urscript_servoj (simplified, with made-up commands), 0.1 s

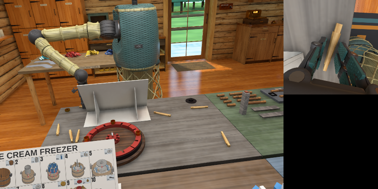R joints 118 88 23 136 -120 -63 -22, 383 -415 19, 0 0 -100, -97 23 0, 30. Torso joints 745. Base. Camera 1705 -115 696, -90 7 -43, 10 99 -5
servoj([2.0631, 1.5316, 0.3967, 2.3766, -2.0860, -1.1076, -0.3767])
rq_move(187)
set_torso([0.745])
set_base([0.000, 0.000, 0.0000])

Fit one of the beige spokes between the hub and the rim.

servoj([2.0657, 1.5376, 0.3972, 2.3786, -2.0854, -1.1122, -0.3894])
rq_move(232)
set_base([0.000, 0.000, -0.0002])
